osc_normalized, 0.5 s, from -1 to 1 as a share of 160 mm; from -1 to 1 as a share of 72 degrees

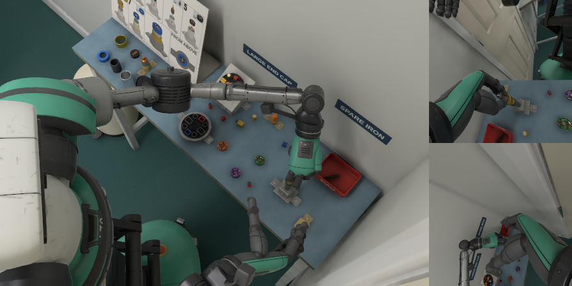R 436 -10 378, 34 92 -22, 80 -40 -44, 96, tips 15 -12 123, 21 106 124, 4 106 125, -13 107 122, -28 104 102. L 527 149 146, -1 -5 -100, 24 97 -5, 4, tips 16 -36 124, 24 -54 125, 6 -56 125, -10 -43 56, -22 -42 51. Base. Camera 320 -202 1166, 2 41 -91, 99 -11 -3

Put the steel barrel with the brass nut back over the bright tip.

[0.000, 0.000, 0.000, 0.000, 0.000, 0.000, -1.00, 0.000, 0.000, 0.000, 0.000, 0.000, 0.000, 0.000, 0.000, 0.000, 0.000, 0.000, 0.000, 0.000, 0.000, 0.000, -0.004, 0.000, -0.075, 0.000, 0.000, 0.000, 1.00, 0.000, 0.000, 0.000, 0.000, 0.000, 0.000, 0.000, 0.000, 0.000, 0.000, 0.000, 0.000, 0.000, 0.000, 0.000, 0.000, 0.000, 0.000]
